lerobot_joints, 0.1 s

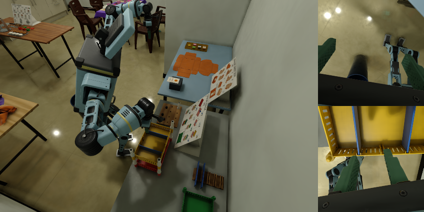R joints 90 94 -59 130 -84 95 -127, 327 -424 280, 0 1 -100, -27 -96 0, 42. L joints 13 125 25 97 126 -96 20, 412 434 483, 0 0 -100, 0 -100 0, 110. Torso joints 434. Base. Camera 334 -939 1070, 8 65 -75, 99 -12 0
{"right_j1.pos": 89.9, "right_j2.pos": 93.6, "right_j3.pos": -59.2, "right_j4.pos": 130.0, "right_j5.pos": -83.8, "right_j6.pos": 94.6, "right_j7.pos": -127.1, "right_grip.pos": 38, "left_j1.pos": 13.0, "left_j2.pos": 125.0, "left_j3.pos": 25.3, "left_j4.pos": 97.4, "left_j5.pos": 125.8, "left_j6.pos": -96.0, "left_j7.pos": 20.5, "left_grip.pos": 100, "t1.pos": 433.9, "forward.pos": 0.0, "left.pos": 0.0, "turn_left.pos": 0.0}

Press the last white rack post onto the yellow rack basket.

{"right_j1.pos": 88.8, "right_j2.pos": 83.1, "right_j3.pos": -59.0, "right_j4.pos": 128.7, "right_j5.pos": -88.2, "right_j6.pos": 96.4, "right_j7.pos": -121.8, "right_grip.pos": 38, "left_j1.pos": 13.1, "left_j2.pos": 124.9, "left_j3.pos": 25.2, "left_j4.pos": 97.4, "left_j5.pos": 125.8, "left_j6.pos": -96.0, "left_j7.pos": 20.4, "left_grip.pos": 100, "t1.pos": 433.9, "forward.pos": 0.0, "left.pos": 0.0, "turn_left.pos": 0.0}
